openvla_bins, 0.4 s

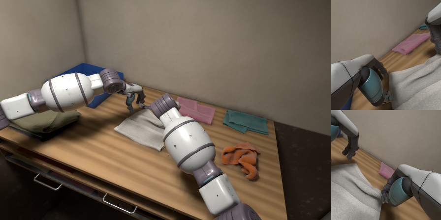R 25 60 963, 0 69 72, 41 -66 63, 0, tips 22 45 154, 30 63 155, 5 60 153. L -158 -23 1049, -1 73 69, -52 58 -62, 50, tips 20 -22 152, 32 -91 155, 5 -93 155. Base. Camera 683, 9 -81 -58

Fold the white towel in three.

128 128 128 128 128 128 0 128 128 128 128 128 128 128 128 128 141 125 141 116 141 147 115 129 128 128 128 128 127 128 128 128 128 128 128
